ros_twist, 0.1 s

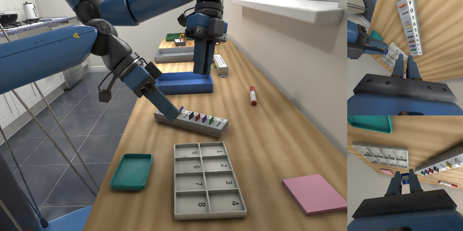R 456 -7 95, 64 -18 -75, -11 94 -32, 23. L 533 94 161, -15 -36 -92, 82 48 -32, 13. Camera 492 -468 337, -6 88 -48, 100 3 -6

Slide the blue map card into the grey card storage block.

right_twist: {linear: {x: 0.041, y: 0.046, z: 0.007}, angular: {x: -0.13, y: -0.52, z: 0.46}}
right_gripper: {position: 0.020}
left_twist: {linear: {x: -0.062, y: -0.097, z: -0.030}, angular: {x: -0.35, y: -0.11, z: -0.58}}
left_gripper: {position: 0.013}
